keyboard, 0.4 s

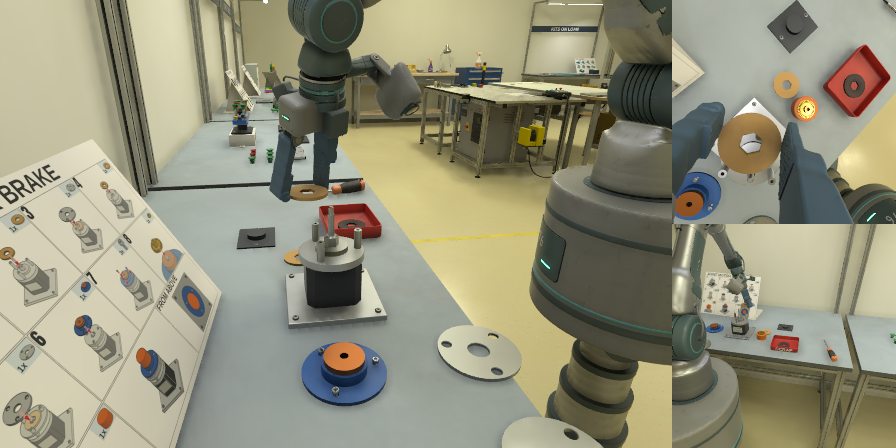R -30 192 643, -7 96 29, 79 -13 61, 62. Base. Camera 376, 0 38 92, 100 0 0

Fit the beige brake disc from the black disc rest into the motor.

> d33 s27 x4
